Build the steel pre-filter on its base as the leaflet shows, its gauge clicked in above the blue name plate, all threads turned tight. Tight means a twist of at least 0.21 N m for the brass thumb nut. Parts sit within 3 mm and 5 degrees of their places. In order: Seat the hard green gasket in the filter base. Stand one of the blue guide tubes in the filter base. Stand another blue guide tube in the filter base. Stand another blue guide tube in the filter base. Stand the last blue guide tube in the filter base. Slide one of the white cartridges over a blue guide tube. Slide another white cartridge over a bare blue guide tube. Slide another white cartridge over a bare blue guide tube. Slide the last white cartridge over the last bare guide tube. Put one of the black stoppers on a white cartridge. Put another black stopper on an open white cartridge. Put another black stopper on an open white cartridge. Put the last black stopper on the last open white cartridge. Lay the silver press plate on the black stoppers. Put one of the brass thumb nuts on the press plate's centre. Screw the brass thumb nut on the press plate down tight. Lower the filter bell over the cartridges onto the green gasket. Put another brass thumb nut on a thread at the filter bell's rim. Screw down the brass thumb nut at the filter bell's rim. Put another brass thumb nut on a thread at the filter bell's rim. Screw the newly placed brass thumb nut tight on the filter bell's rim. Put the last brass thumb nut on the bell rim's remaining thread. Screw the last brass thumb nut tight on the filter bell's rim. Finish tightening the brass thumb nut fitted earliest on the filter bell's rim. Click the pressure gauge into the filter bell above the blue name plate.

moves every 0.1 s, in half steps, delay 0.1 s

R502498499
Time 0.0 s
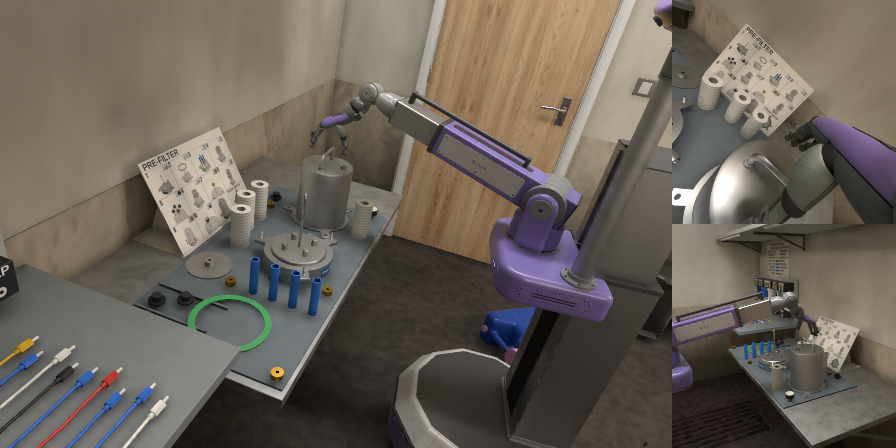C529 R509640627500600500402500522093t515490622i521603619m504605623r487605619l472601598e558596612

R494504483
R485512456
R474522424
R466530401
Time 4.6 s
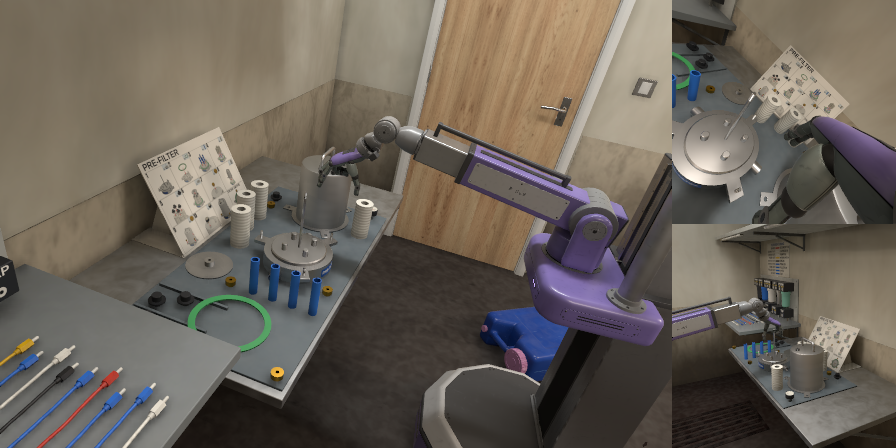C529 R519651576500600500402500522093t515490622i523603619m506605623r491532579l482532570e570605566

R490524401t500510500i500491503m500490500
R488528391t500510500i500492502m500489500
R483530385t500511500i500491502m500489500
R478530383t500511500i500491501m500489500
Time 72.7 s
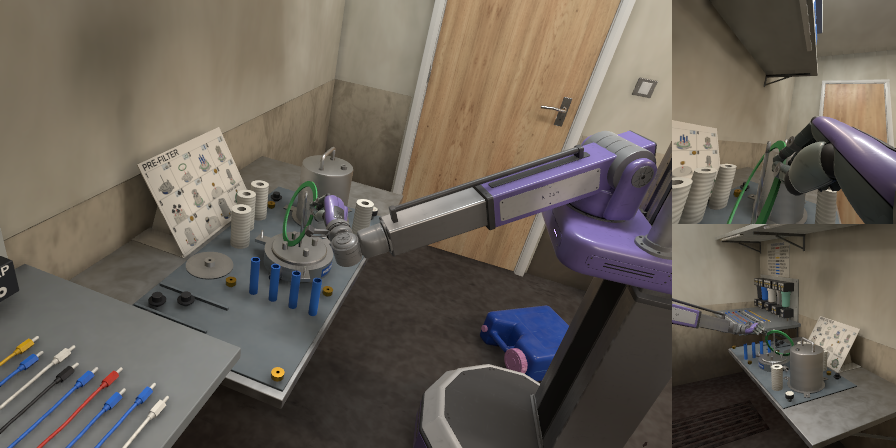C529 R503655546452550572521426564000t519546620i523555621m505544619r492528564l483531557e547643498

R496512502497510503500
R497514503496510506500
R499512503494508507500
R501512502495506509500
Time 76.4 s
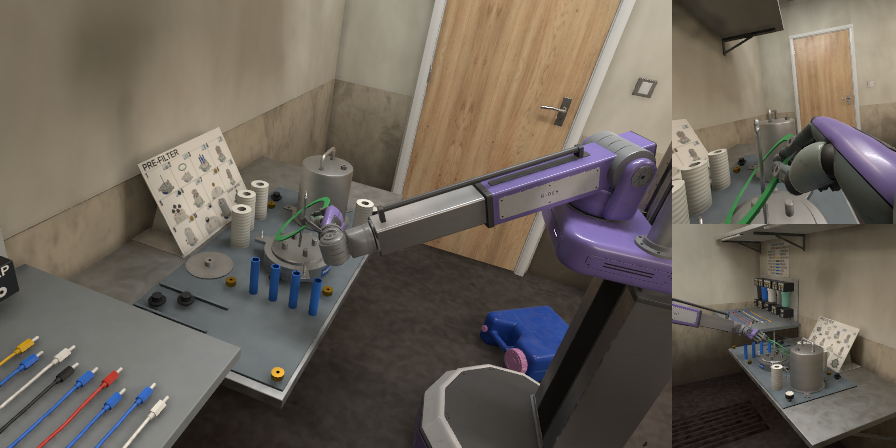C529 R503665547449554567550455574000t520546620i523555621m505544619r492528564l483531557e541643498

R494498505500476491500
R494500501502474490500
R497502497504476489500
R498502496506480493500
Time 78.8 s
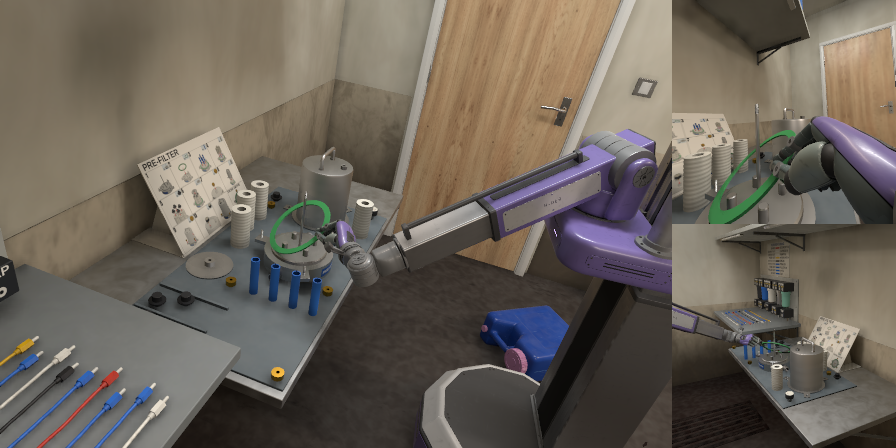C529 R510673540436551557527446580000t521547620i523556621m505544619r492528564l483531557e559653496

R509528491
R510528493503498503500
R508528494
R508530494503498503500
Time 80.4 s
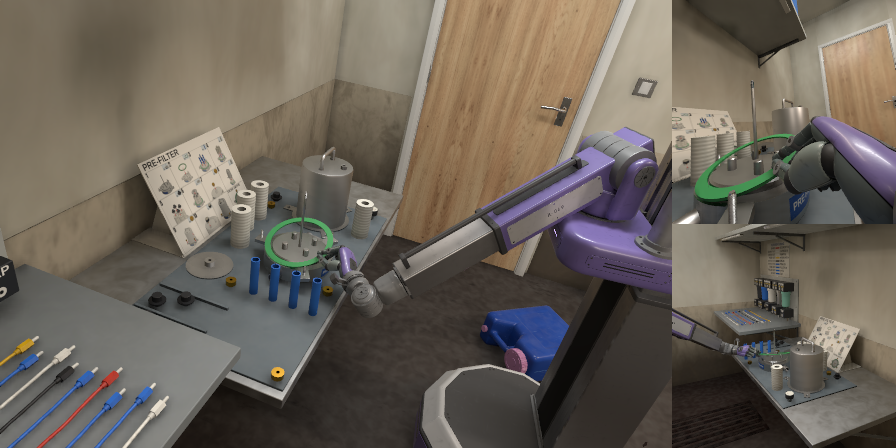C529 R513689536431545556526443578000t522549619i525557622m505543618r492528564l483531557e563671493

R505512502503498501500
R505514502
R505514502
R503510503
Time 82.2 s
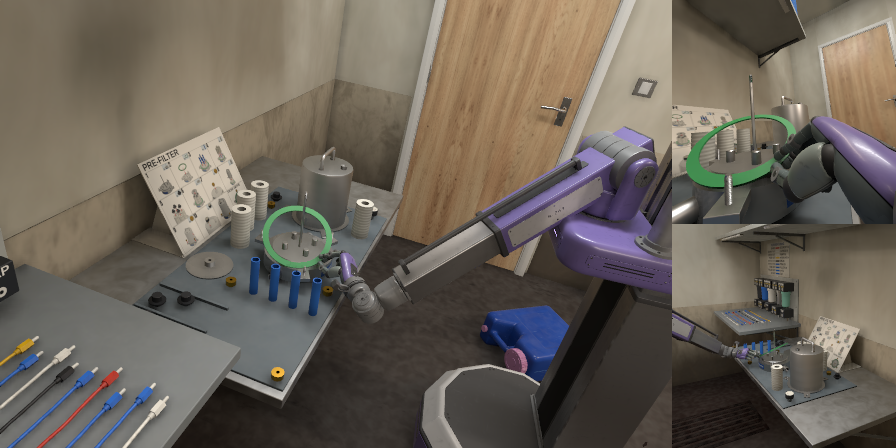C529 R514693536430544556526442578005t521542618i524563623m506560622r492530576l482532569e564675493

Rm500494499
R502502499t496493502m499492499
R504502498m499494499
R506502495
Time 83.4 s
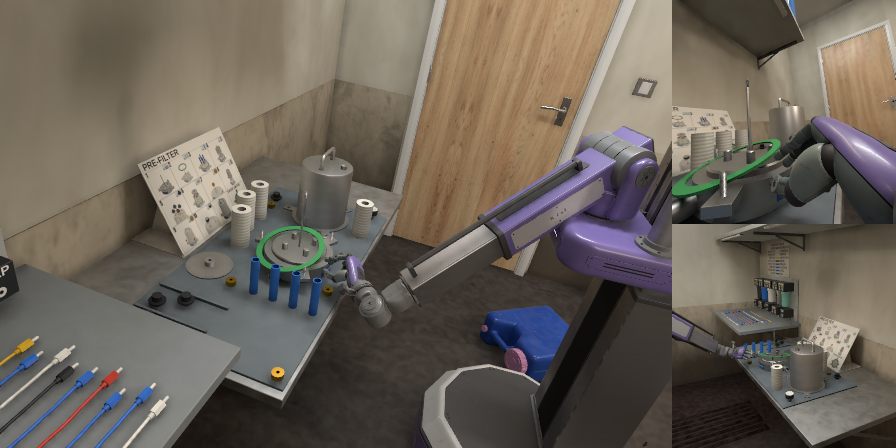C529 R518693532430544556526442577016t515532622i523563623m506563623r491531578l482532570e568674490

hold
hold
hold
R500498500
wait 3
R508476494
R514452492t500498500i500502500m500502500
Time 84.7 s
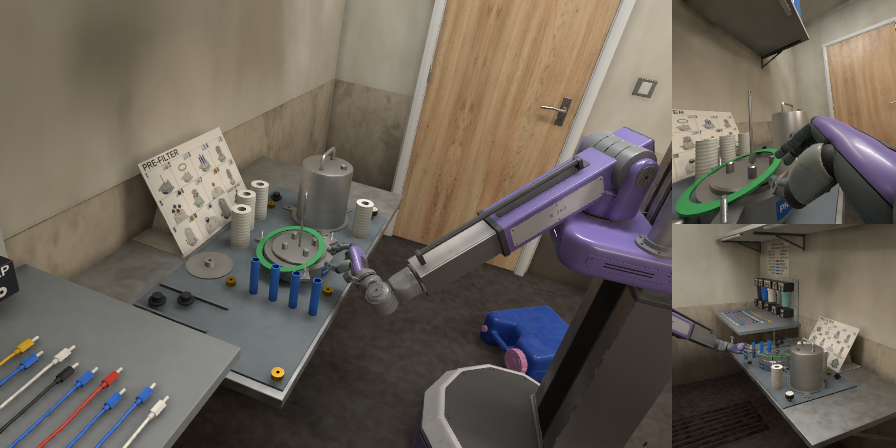C529 R518684532429548551520444581025t515528622i523568623m506568623r491531578l482532570e571663492

R476478577464462455500
R475480580466464449500
R474480578470466443500
R470480570475468441500
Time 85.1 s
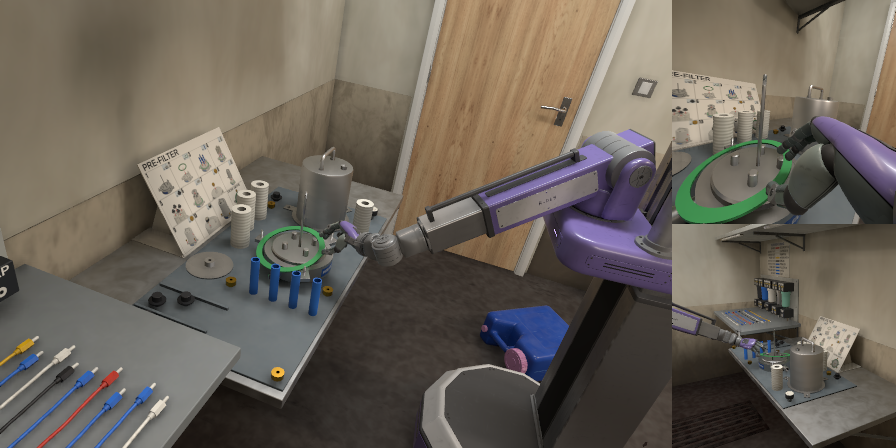C529 R514680545438576521486463592039t515520622i524575623m506575623r491531578l482532570e574643513

R464480560482464440500
R459484551487460442500
R458492539494460452500
R465506525497464464500
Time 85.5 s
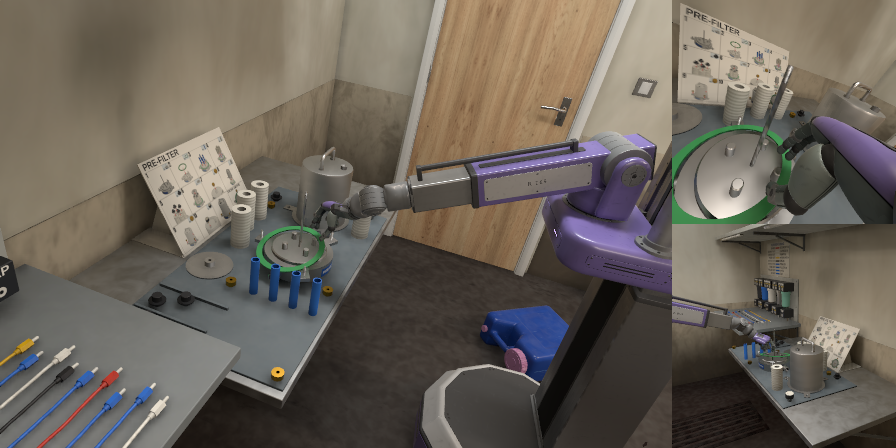C529 R508678556471596499454488588040t515520622i524575623m506575623r491531578l482532570e562626533

R477528513499474478500
R492544506
R501550502501496497500
R503544501
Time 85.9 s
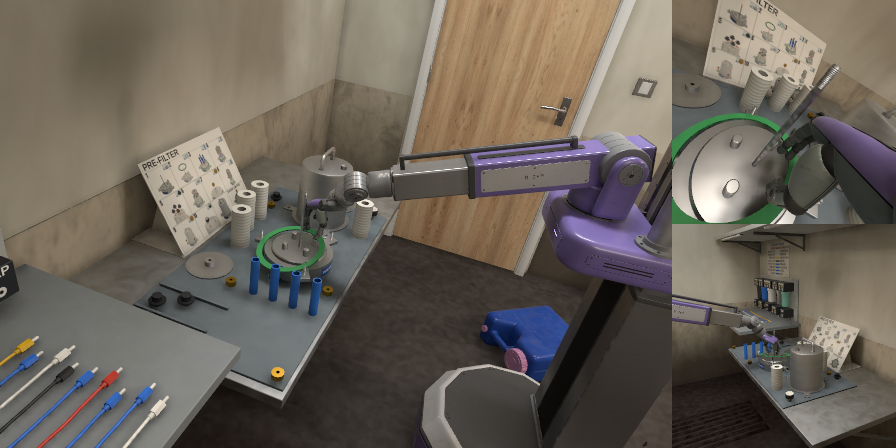C529 R503683559489599494438498578040t515520622i524575623m506575623r491531578l482532570e553627541

R503528501
hold
hold
hold
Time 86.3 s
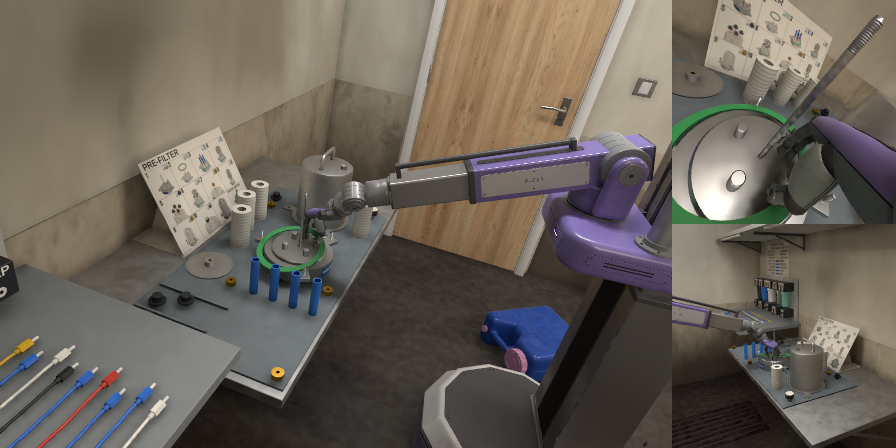C529 R503689559490599494437498578040t515520622i524575623m506575623r491531578l482532570e552632541

R502500499
R502502499
R501504502
R501506502
R503508501
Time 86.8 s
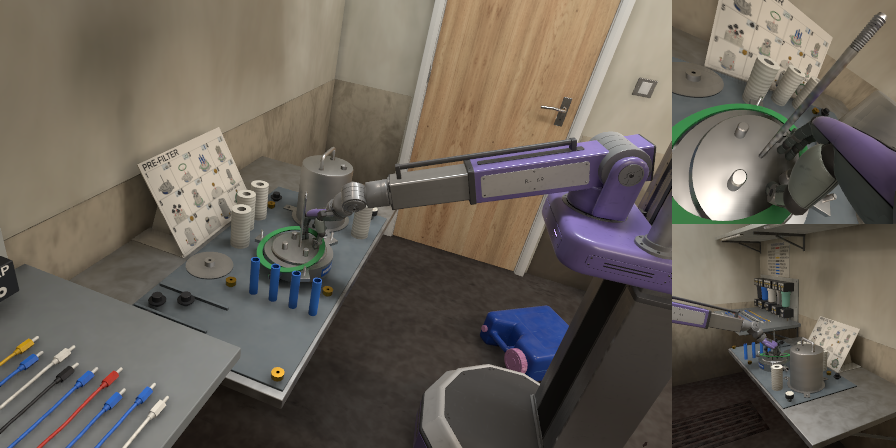C529 R503690559490599494437498578040t515520622i524575623m506575623r491531578l482532570e552633540

R503508501
R501498502
R501498502t500499500
hold
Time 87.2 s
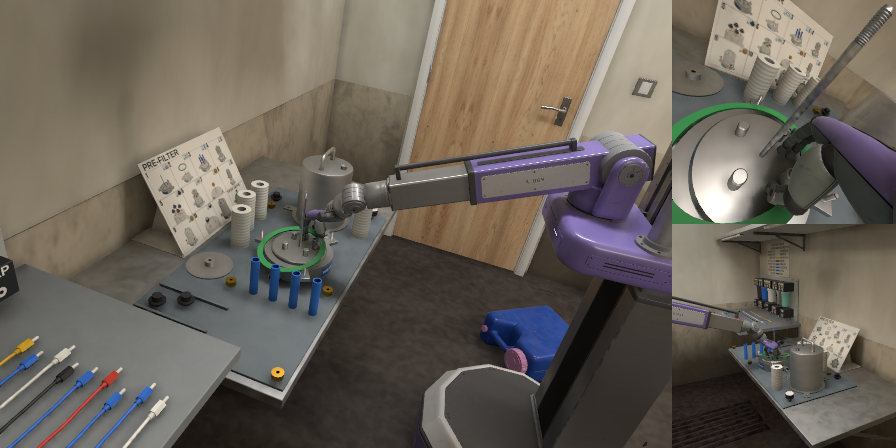C529 R503691559490599494437498578039t515521622i524575623m506575623r491531578l482532570e552633541

hold
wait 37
R504498500
R508496503
R512496508
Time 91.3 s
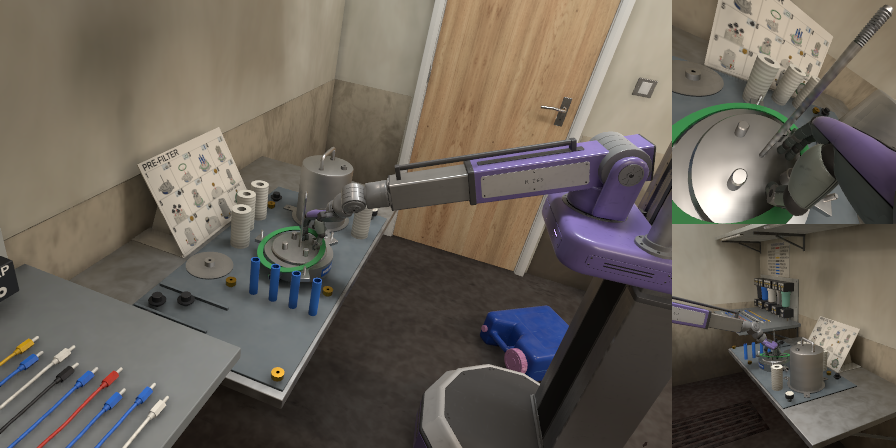C529 R503691559490599494437498578040t515520622i524575623m506575623r491531578l482532570e552633540

R518498511
R523498512
R524498513
R524498513
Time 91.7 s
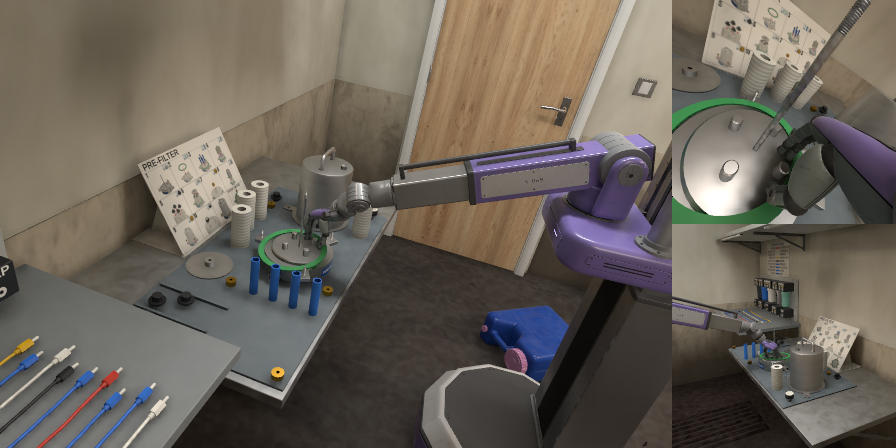C529 R507690561489599494437498578040t515520622i524575623m506575623r491531578l482532570e555633542

R524498515
R524498513
R521498512
R514498507
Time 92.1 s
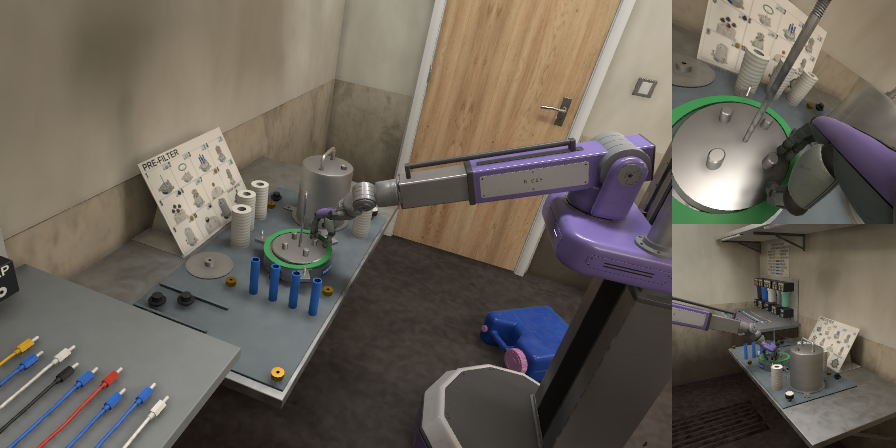C529 R511691563489599494437498578040t515520622i524575623m506575623r491531578l482532570e560633544

R506496504
R501490502
R500482500
R500472500
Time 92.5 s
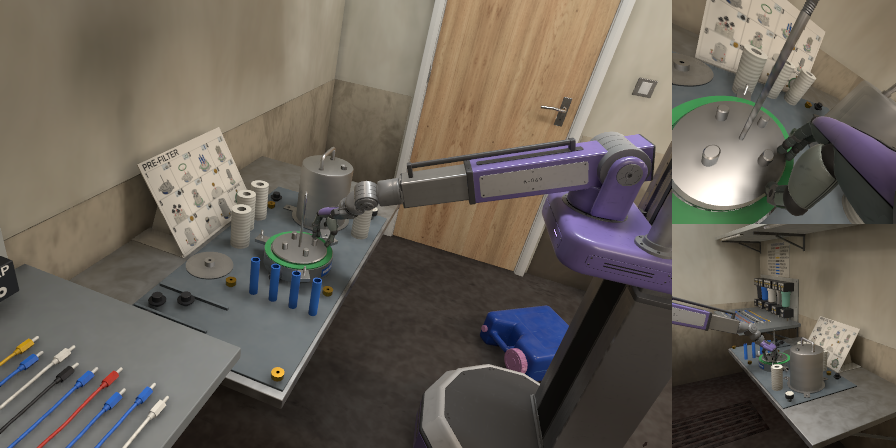C529 R512690564489599494437498578040t515520622i524575623m506575623r491531578l482532570e561632545

R499468498
R500478500
hold
hold
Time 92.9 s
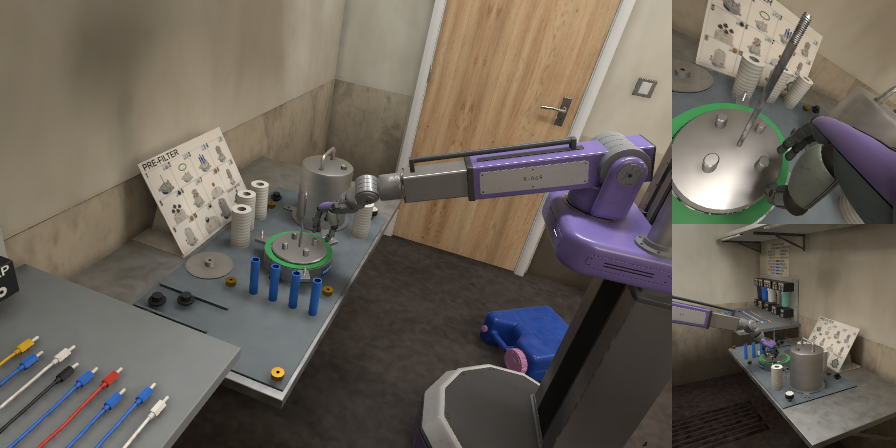C529 R512685564490599494437498578040t515520622i524575623m506575623r491531578l482532570e561628544

hold
R500472500t500501500i500499500m500499500
R500448496
R501442473500498500500
R500456443502496499500
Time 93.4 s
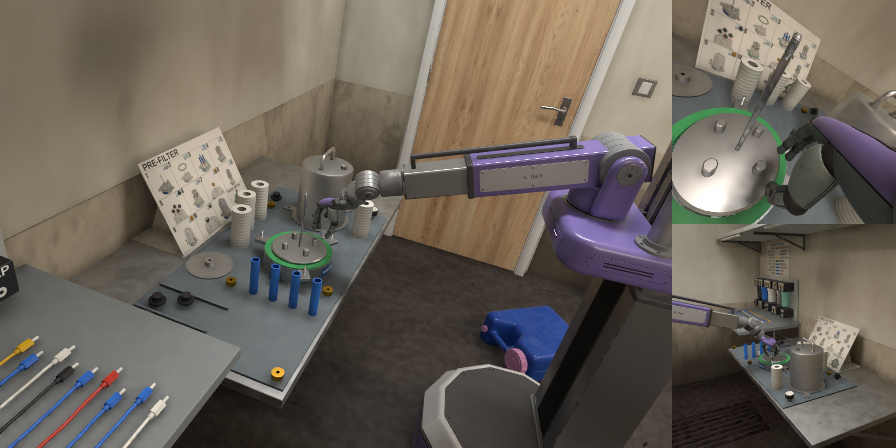C529 R511680564490599494437498578039t515520622i523574623m506574623r491531578l482532570e561624544

R494472404503494497500
R484482378502492495500
R474488365503490492500
R465492364505490491500
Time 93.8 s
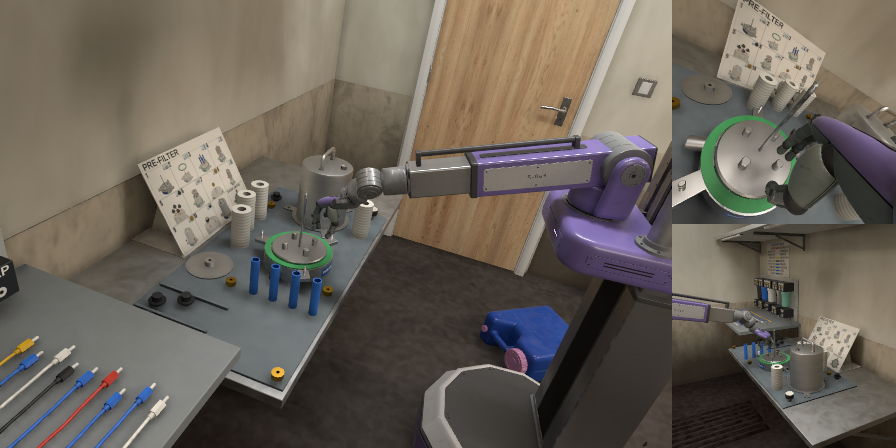C529 R510674547492600496435498576038t515521622i523574623m506574623r491531578l482532570e560618530

R454492365505490491500
R450492369503488492500
R454496378502488495500
R463506394502490495500
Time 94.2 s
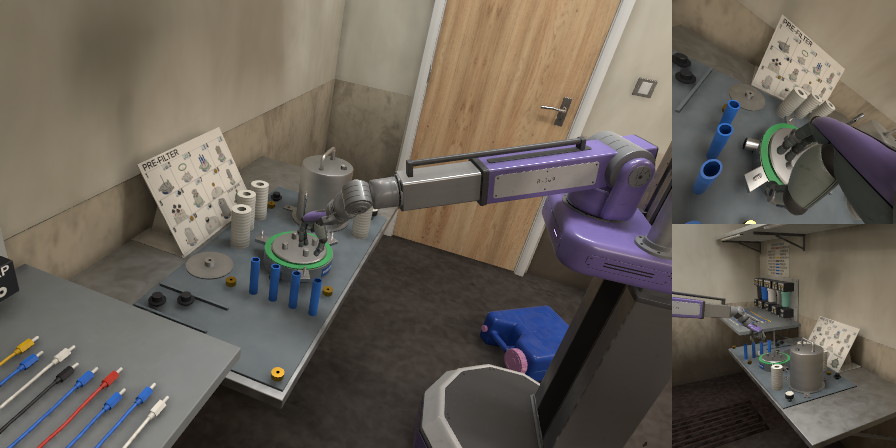C529 R502673520498600499429499571038t515521622i523574623m506574623r491531578l482532570e550617507

R477518429
R490526463
R499520487
hold
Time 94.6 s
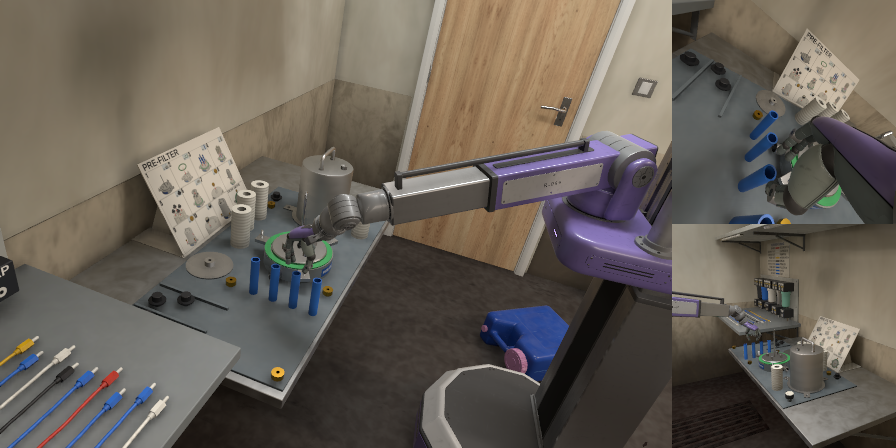C529 R496676504501600500426500568038t515521622i523574623m506574623r491531578l482532570e543620494

hold
hold
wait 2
R502496504
hold
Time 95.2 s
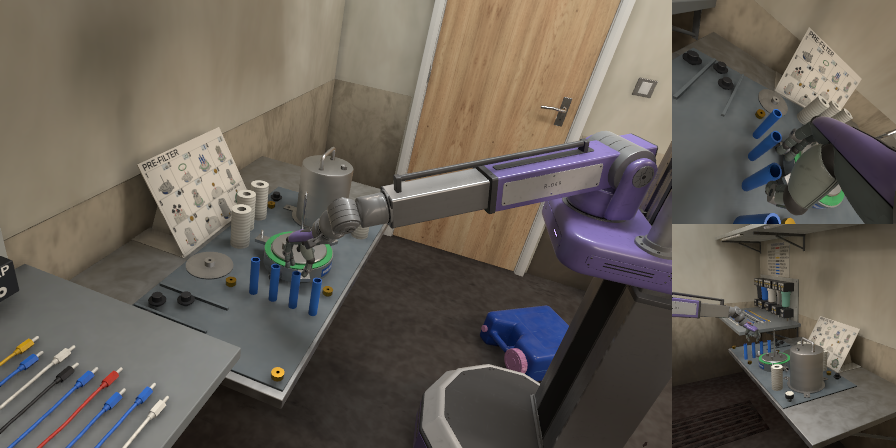C529 R496677504500600500426500568038t515521622i523574623m506574623r491531578l482532570e543621494

hold
hold
R503516501
R503534501
R503542501
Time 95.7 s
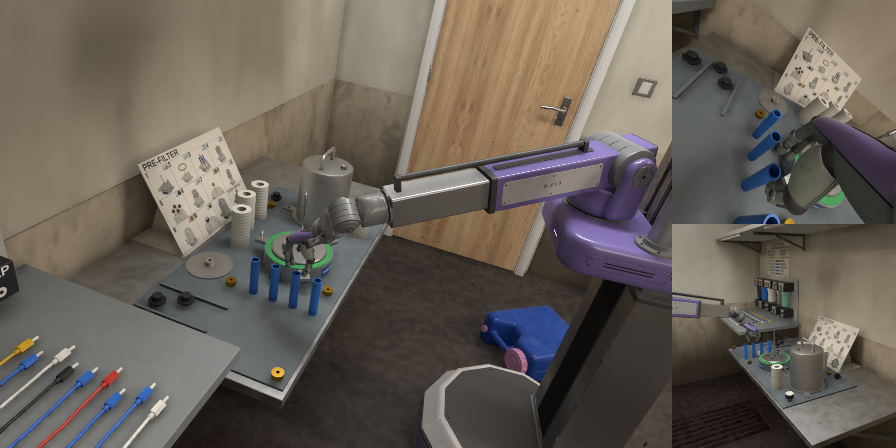C529 R496678504500600500426500568038t515521622i523574623m506574623r491531578l482532570e543622494

R503536501
R501520502
hold
hold
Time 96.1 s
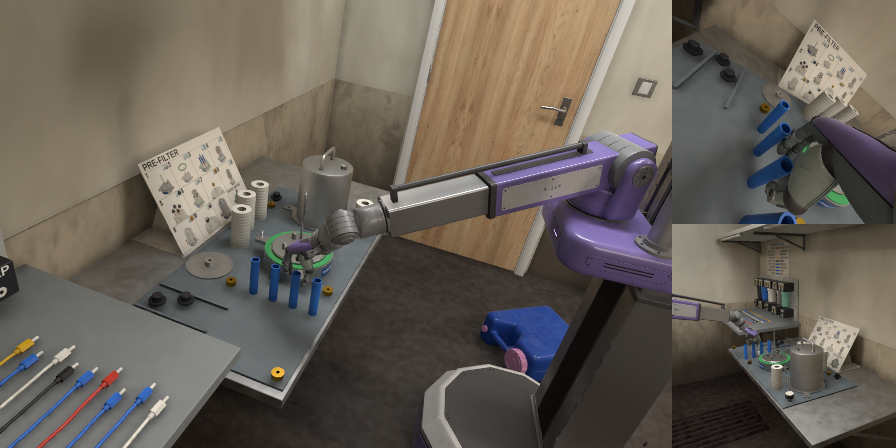C529 R496685504500600500426500568038t515521622i523574623m506574623r491531578l482532570e543628494

Rt500502500m500498500
Rt500505500i500496500m500495500
Rt500508500i500492500m500491500
Rt500510500i500490500m500490500
Rt500511500i500489500m500489500
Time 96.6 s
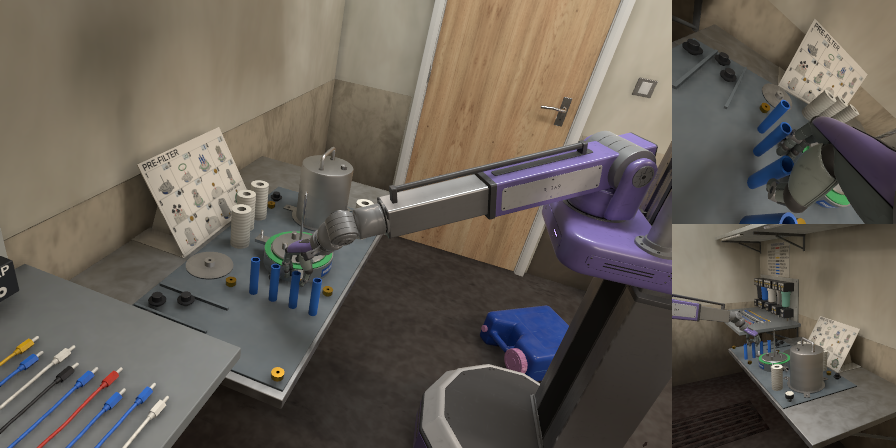C529 R496685504500600500426500568029t515525622i524570623m506569623r491531578l482532570e543628494

Rt500509500i500494500m500495500
Rt499498500i500498500m500500499
R503498501t501512495i499496499m500493497r500500498l501500499
Rt502523490i498490497m500487494r501499496l501499496
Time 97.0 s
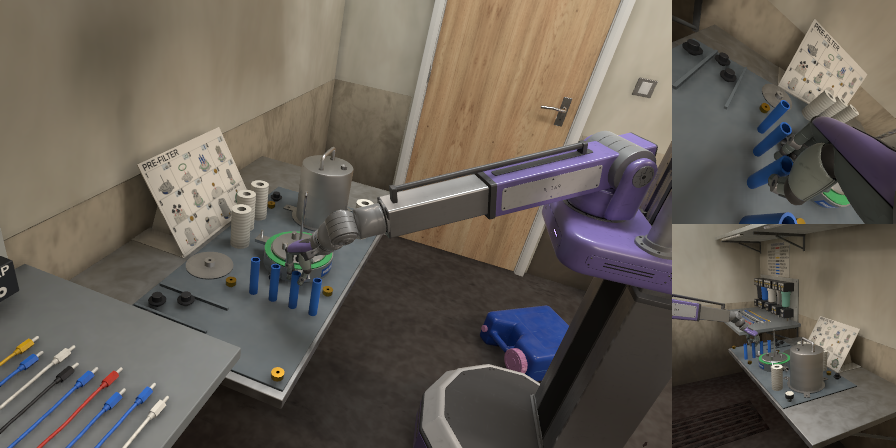C529 R496685504500600500426500568018t515530623i524563623m506564624r491531578l482532570e543628494

Rt504531485i498486496m499483493l502499496
Rr500499496l502499496
Rt503528487i498485496r500499496l502500496
Rm500483492r500499496l501499496
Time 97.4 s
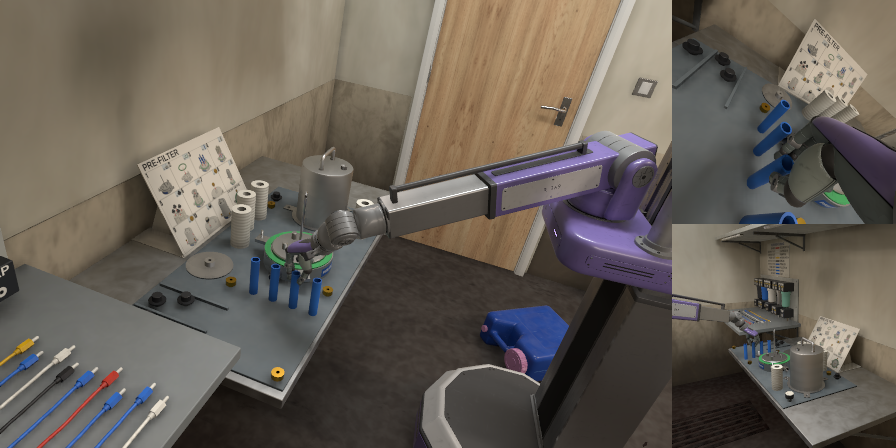C529 R496685504500600500426500568015t516533621i524562623m505562623r492530574l483531566e543628494

Rt501524489i497487496m500485493r500499496l501499496
Rt500520492i498490497m500488495r500499496l500499496
Rr500499496
R503482501r500499496l500500498
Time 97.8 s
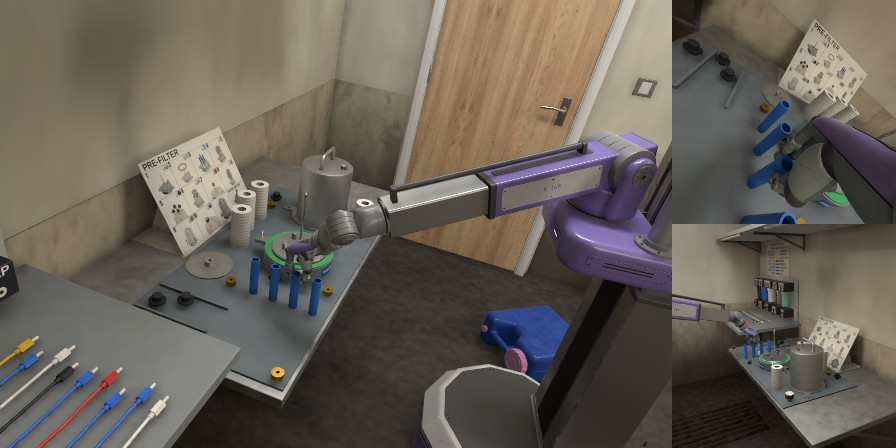C529 R496685504500600500426500568015t516532622i524562623m506562623r492529570l484530560e543628494

R503456501r500500496l500501498
R506430513500498500500
R512414532500494500500
R525414559500492500500r500500497
